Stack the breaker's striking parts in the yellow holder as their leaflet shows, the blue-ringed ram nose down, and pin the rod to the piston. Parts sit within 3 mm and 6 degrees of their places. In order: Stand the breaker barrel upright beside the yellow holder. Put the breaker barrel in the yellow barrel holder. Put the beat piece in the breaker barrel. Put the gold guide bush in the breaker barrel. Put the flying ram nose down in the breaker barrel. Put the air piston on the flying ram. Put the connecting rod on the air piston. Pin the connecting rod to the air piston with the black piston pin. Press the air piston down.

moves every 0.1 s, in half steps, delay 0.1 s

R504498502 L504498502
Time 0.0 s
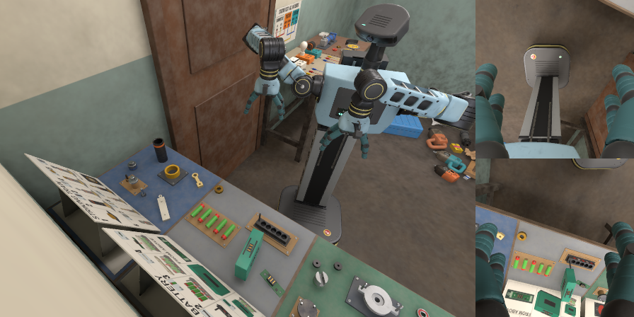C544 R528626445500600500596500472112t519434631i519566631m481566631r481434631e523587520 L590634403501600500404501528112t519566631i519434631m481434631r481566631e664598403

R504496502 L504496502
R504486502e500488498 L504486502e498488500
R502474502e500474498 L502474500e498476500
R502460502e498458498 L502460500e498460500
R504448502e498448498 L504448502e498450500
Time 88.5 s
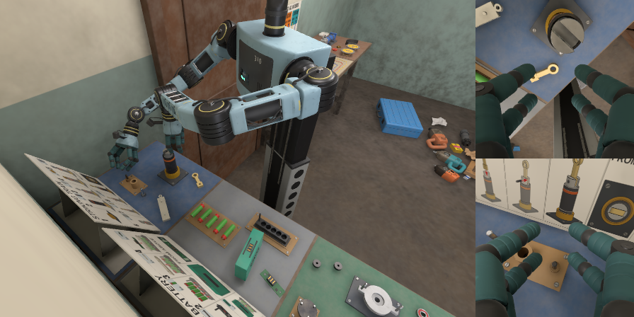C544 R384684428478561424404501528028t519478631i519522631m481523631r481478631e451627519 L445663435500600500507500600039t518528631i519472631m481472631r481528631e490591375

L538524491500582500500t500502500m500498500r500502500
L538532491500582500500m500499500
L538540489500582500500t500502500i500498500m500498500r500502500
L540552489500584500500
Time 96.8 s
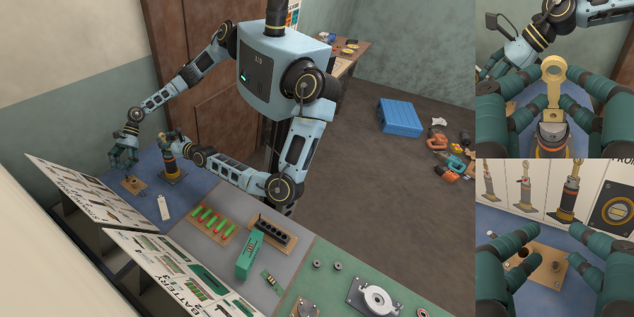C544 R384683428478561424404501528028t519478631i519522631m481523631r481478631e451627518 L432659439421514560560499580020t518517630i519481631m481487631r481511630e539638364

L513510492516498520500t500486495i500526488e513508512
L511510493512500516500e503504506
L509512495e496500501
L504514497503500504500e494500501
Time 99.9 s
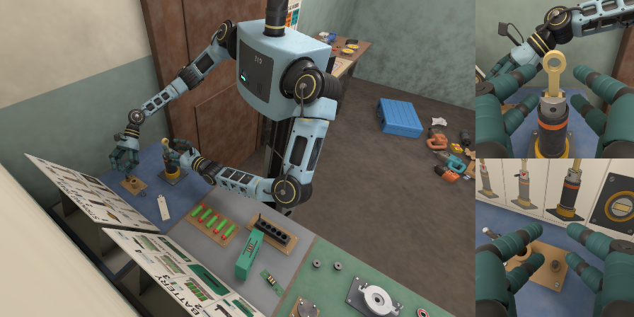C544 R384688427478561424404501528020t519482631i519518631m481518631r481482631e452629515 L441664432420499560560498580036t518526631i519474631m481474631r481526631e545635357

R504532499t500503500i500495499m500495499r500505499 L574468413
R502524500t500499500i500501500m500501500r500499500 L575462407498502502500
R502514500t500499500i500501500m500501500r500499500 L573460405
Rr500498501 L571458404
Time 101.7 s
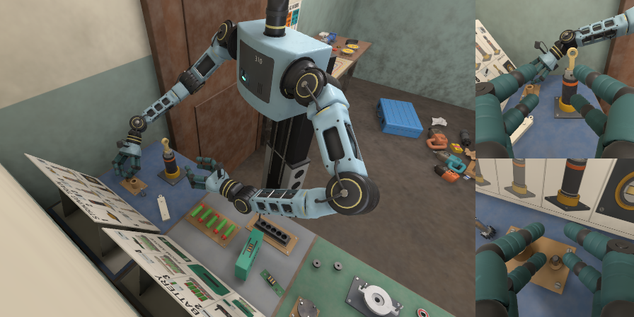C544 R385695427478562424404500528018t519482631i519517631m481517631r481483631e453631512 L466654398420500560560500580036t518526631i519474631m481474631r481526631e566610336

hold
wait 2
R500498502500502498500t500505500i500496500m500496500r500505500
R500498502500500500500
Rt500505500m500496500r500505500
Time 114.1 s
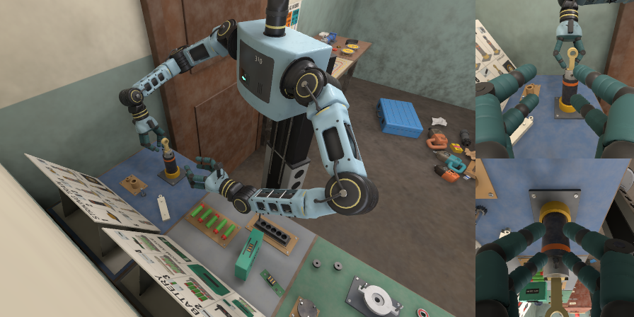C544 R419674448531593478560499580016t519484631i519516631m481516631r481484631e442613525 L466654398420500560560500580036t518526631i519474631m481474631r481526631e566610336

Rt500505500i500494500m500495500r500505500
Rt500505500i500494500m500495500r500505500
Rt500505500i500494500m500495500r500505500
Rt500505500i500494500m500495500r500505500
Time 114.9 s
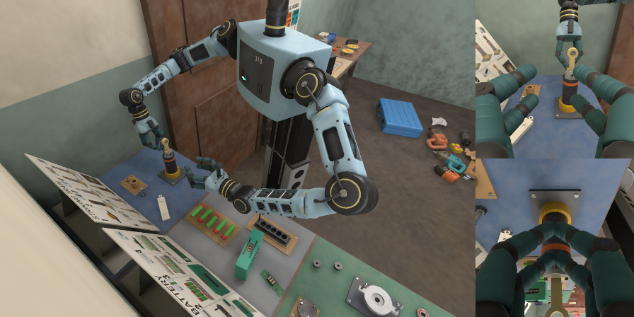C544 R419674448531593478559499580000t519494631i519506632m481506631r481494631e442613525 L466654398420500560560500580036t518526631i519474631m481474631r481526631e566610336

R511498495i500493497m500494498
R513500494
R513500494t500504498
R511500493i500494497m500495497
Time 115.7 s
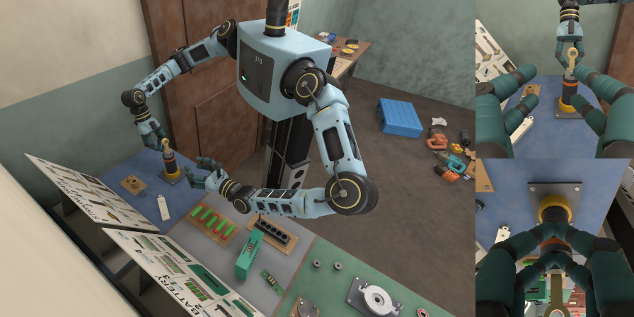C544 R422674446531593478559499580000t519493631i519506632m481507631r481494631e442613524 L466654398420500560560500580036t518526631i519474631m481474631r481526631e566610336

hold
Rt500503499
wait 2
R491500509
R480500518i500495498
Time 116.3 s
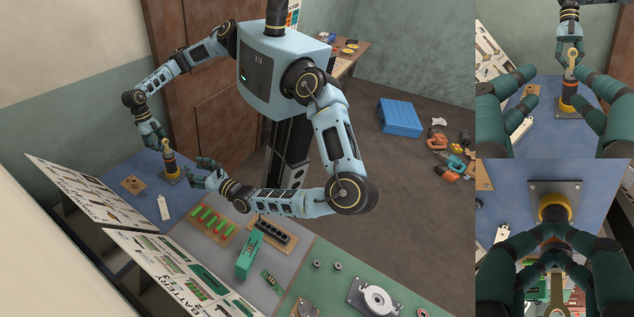C544 R422674445531593478559499580000t519493631i519506631m481507631r481494631e442613524 L466654398420500560560500580036t518526631i519474631m481474631r481526631e566610336

R473496525t500502499m500496498r500504498
R473494525i500496498
R477488521t500500499i500499499m500498499r500501499
R484484516t500495500i500505500m500504500r500496500
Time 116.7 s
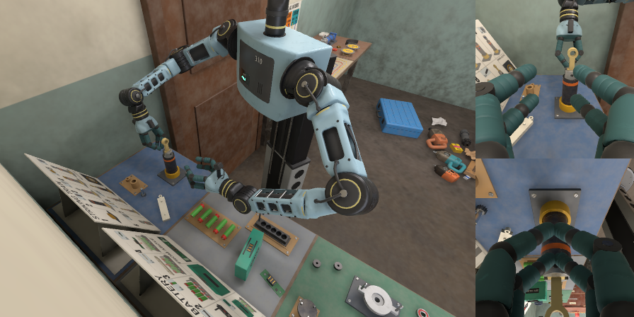C544 R418673449531593478559499580000t519493631i519506631m481507631r481494631e442612525 L466654398420500560560500580036t518526631i519474631m481474631r481526631e566610336

R486480514t500491500i500509500m500508500r500492500
R488480513i500509500m500508500r500492500
R486478512t500494500i500508500m500508500r500492500
R486478512t500495500i500507500m500507500r500493500
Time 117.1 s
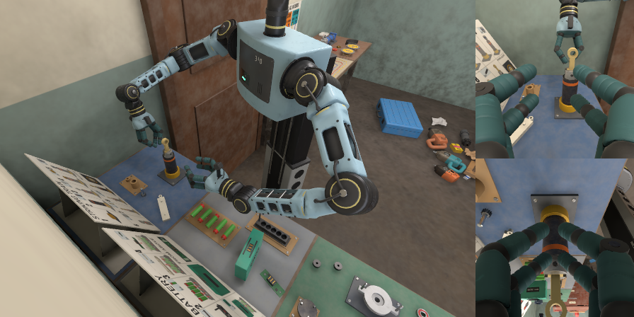C544 R415670451531593478560499580013t519485631i519514631m481513631r481487631e442610526 L466654398420500560560500580036t518526631i519474631m481474631r481526631e566610336

R486480514
R486482514t500495500i500505500m500505500r500495500
R486482514t500497500
R486482512t500496500i500504500m500505500r500495500
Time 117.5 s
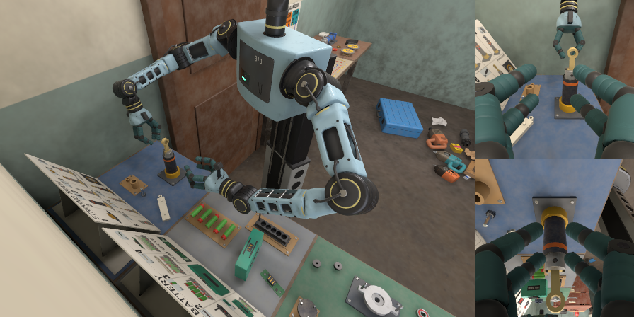C544 R413667453531593478560499580024t519480631i519520631m481520631r481480631e441609527 L466654398420500560560500580036t518526631i519474631m481474631r481526631e566610336

R486482512m500503500r500497500
R486484512t500496500i500504500m500504500r500496500
R488486513m500503500r500497500
R489486511t500496500i500504500m500504500r500496500
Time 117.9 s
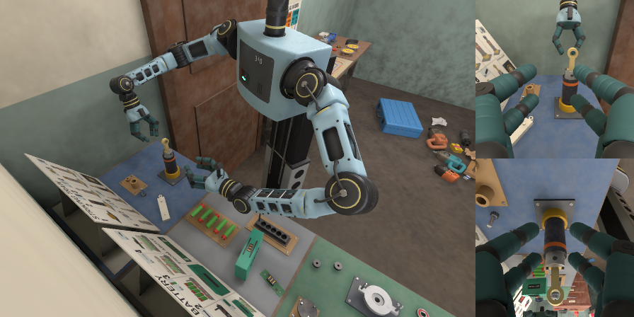C544 R410664455531593478560499580032t519476631i519524631m481524631r481476631e441608527 L466654398420500560560500580036t518526631i519474631m481474631r481526631e566610336

R491488511
R491488509i500503500m500503500r500497500
R491488509
R491488509
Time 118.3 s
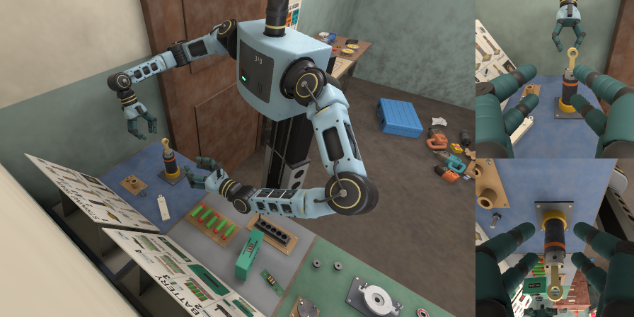C544 R408663457531593478559499580039t519473631i519527631m481527631r481473631e441607527 L466654398420500560560500580036t518526631i519474631m481474631r481526631e566610336

hold
hold
R502496502
hold
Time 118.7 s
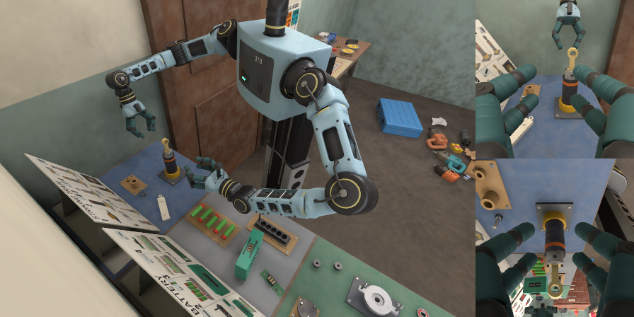C544 R407661458531593478560499580039t519472631i519528631m481528631r481472631e440606527 L466654398420500560560500580036t518526631i519474631m481474631r481526631e566610336

hold
hold
hold
hold
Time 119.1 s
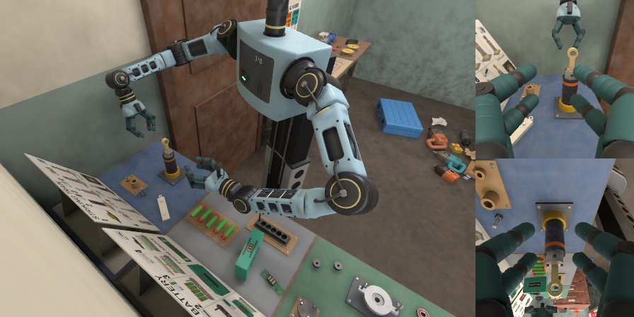C544 R407661458531593478560499580039t519472631i519528631m481528631r481472631e440606528 L466654398420500560560500580036t518526631i519474631m481474631r481526631e566610336

R502500502
hold
hold
hold
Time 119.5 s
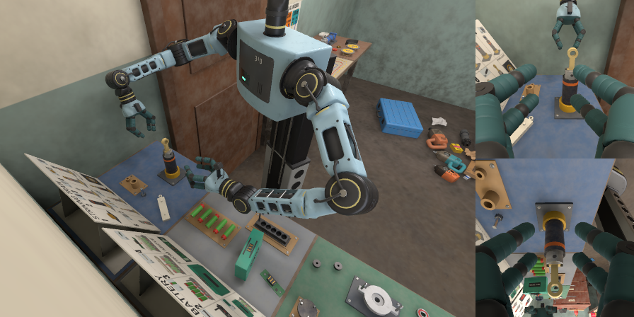C544 R407661458531593478560499580039t519472631i519528631m481528631r481472631e440606528 L466654398420500560560500580036t518526631i519474631m481474631r481526631e566610336

hold
hold
hold
hold
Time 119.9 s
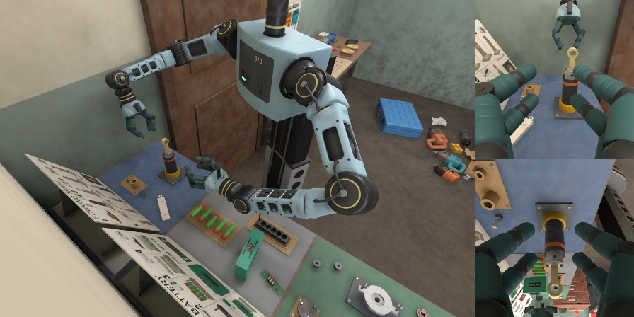C544 R407661458531593478560499580039t519472631i519528631m481528631r481472631e440606528 L466654398420500560560500580036t518526631i519474631m481474631r481526631e566610336

done
